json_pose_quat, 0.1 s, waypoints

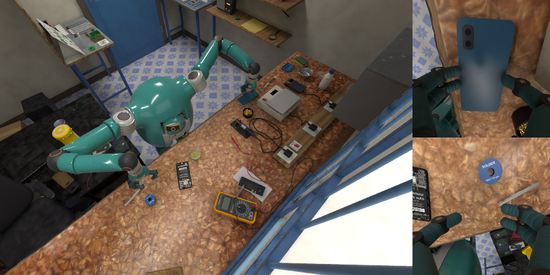R 336 -311 120, 0 0 -100, -22 -97 0, 56, tips 0 -38 136, 12 36 136, -12 36 137. L 195 556 20, 0 0 -100, 100 -2 0, 58, tips 0 38 138, 12 -36 138, -12 -36 138. Base. Camera 803 -259 1054, -43 31 -85, 62 78 -4
{"right": {"position": [0.336, -0.311, 0.120], "rotation": [0.001, 0.994, -0.113, -0.002], "gripper": 0.056, "thumb": [0.000, -0.038, 0.136], "index": [0.012, 0.036, 0.136], "middle": [-0.012, 0.036, 0.137]}, "left": {"position": [0.195, 0.556, 0.020], "rotation": [0.001, -0.715, -0.699, 0.002], "gripper": 0.058, "thumb": [0.000, 0.038, 0.138], "index": [0.012, -0.036, 0.138], "middle": [-0.012, -0.036, 0.138]}, "base": [0.000, 0.000, 0.000]}

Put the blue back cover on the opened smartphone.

{"right": {"thumb": [0.000, -0.037, 0.136], "index": [0.012, 0.035, 0.136]}, "left": {"position": [0.197, 0.557, 0.042], "rotation": [0.002, -0.718, -0.696, 0.003], "gripper": 0.042, "thumb": [0.000, 0.032, 0.137], "index": [0.012, -0.032, 0.138], "middle": [-0.012, -0.032, 0.138]}}
